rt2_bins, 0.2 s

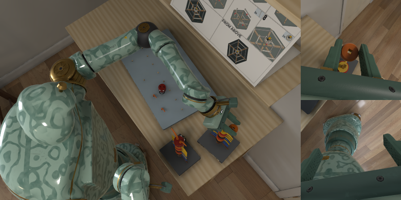R 282 -159 293, 0 0 -100, 0 -100 0, 110. L 614 5 273, 61 -37 -70, -52 -86 1, 31. Base. Camera 399 -243 1187, -6 40 -92, 99 -10 -11

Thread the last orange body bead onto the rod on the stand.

0 128 128 128 128 128 128 0 122 133 128 128 128 128 205 128 128 128
